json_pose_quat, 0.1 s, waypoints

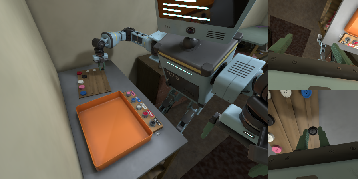R 385 -551 79, 0 -1 -100, -99 16 0, 26. L 460 363 299, 0 1 -100, 0 -100 -1, 110. Base. Camera 748 319 628, -48 -59 -65, -78 62 3
{"right": {"position": [0.385, -0.551, 0.079], "rotation": [0.004, 0.648, -0.762, 0.003], "gripper": 0.026}, "left": {"position": [0.460, 0.363, 0.299], "rotation": [0.003, -1.000, 0.000, -0.001], "gripper": 0.110}, "base": [0.000, 0.000, 0.000]}

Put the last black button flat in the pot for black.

{"right": {"position": [0.387, -0.475, 0.100], "rotation": [0.001, 0.649, -0.761, 0.006], "gripper": 0.022}, "left": {"position": [0.460, 0.362, 0.299], "rotation": [0.000, -1.000, 0.000, 0.000]}}
